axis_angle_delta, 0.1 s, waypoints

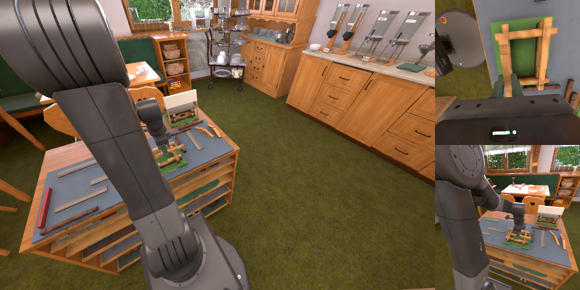R 442 -94 884, 0 0 -100, 100 -2 0, 15. Base. Camera -100 -44 1402, 61 -38 -70, -53 -85 0

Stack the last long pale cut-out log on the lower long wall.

position: 0.6 2.0 -2.5; rotation: 0.94 -0.08 0.32 0.4; gripper: 0.9
base: 0.0 0.0 0.0
